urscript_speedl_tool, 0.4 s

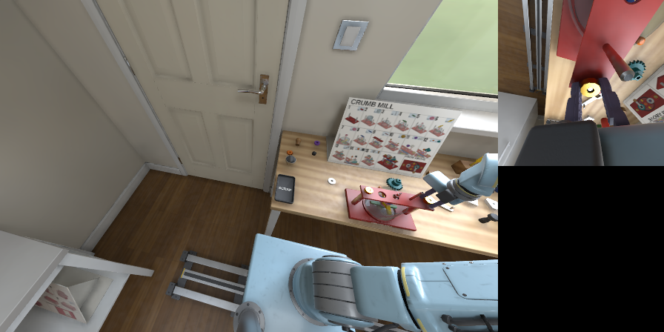R 628 531 235, 1 100 0, -30 0 95, 25. Base. Camera 661, 0 80 60, 100 0 0

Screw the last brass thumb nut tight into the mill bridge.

speedl(in_tool([0.015, 0.006, 0.000, 0.00, 0.00, 1.27]), a=5)
rq_move(253)
set_base([0.000, 0.000, 0.000])
